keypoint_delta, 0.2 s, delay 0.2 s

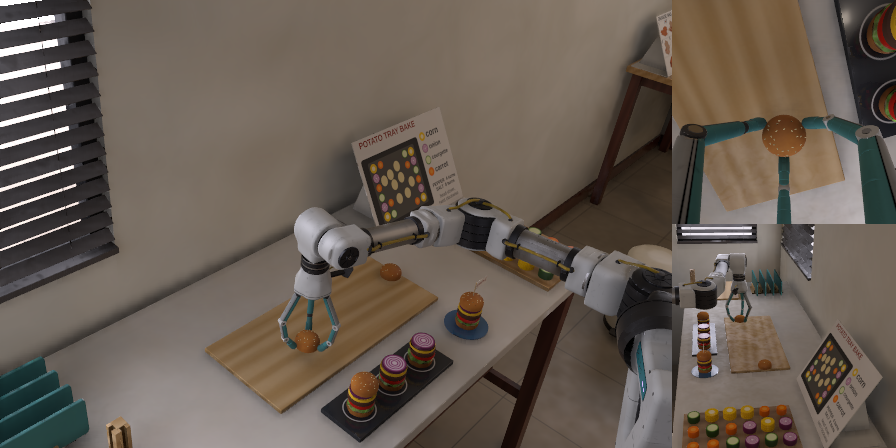R 32 1047 1142, -1 100 1, -2 1 -100, 53, tips 0 -33 199, 28 17 199, -28 16 199. Base. Camera 1113, 5 54 84, 100 -9 0

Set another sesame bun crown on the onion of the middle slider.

R612466466500500484501499513t500504499i495497499m505497499 B500500500
